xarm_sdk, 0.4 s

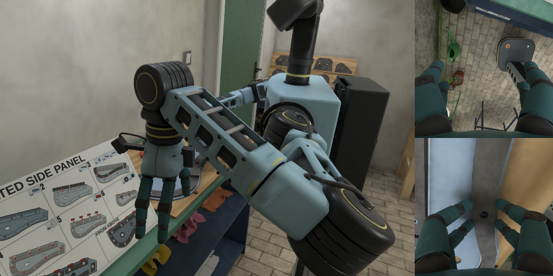R 383 -282 861, 0 0 -100, -100 -6 0, 31, tips 18 -23 131, 19 24 131, -19 24 131, -19 -23 131. L 272 410 1123, 0 0 -100, 0 -100 0, 112, tips 19 66 131, 19 -66 131, -19 -66 131, -19 66 131. Base. Camera 118 825 1444, 19 -90 -38, -97 -22 5
right.set_servo_cartesian([382.7, -281.6, 860.7, 179.9, 0.3, -86.7])
right.set_gripper_position(238)
right.move_thumb(18.5, -23.0, 130.7)
right.move_index(18.6, 24.4, 131.0)
right.move_middle(-18.6, 24.3, 130.9)
right.move_ring(-18.6, -23.2, 130.9)
left.set_servo_cartesian([272.2, 409.7, 1123.4, -180.0, 0.1, 0.0])
left.set_gripper_position(850)
left.move_thumb(18.6, 66.1, 131.0)
left.move_index(18.6, -66.1, 131.1)
left.move_middle(-18.6, -66.1, 131.1)
left.move_ring(-18.6, 66.1, 131.0)
base.move(0.0, 0.0, 0.0)

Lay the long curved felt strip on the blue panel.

right.set_servo_cartesian([383.4, -281.5, 856.1, 180.0, 0.3, -86.6])
right.set_gripper_position(126)
right.move_thumb(18.4, -16.5, 129.0)
right.move_index(18.6, 12.9, 128.4)
right.move_middle(-18.6, 13.0, 128.2)
right.move_ring(-18.6, -12.7, 128.2)
left.set_servo_cartesian([272.1, 409.9, 1123.3, -180.1, 0.2, 0.0])
base.move(0.0, 0.1, 0.0)
